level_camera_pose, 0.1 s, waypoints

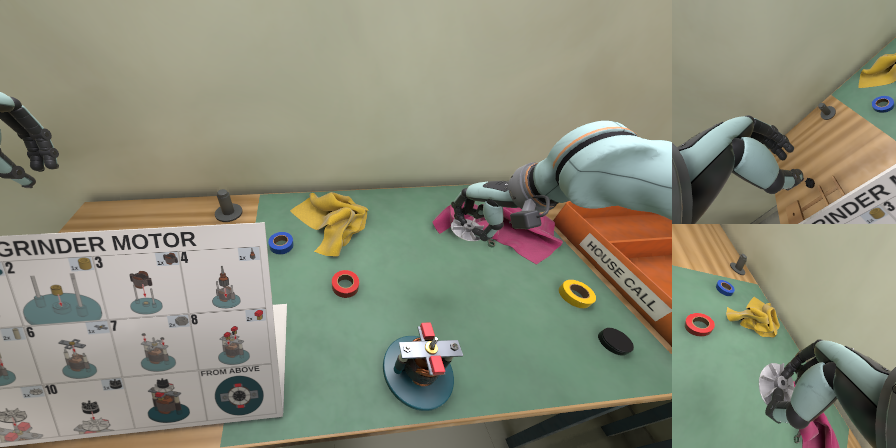R 231 332 343, 0 100 -1, -42 1 91, 8, tips 14 24 91, 15 50 92, 5 38 53. L -344 181 277, 0 100 0, 22 0 -98, 23, tips 13 -22 104, 20 -57 105, 5 -57 106. Base. Camera 508, 1 69 73, 100 -2 0
R558583336500600499458501591008t500500500i500500500m500500500 L414545319500600500522500402023t500500500i500500500m500500500 B500500500

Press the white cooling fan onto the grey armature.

R558579329499600499447500585000t501508496i501491496
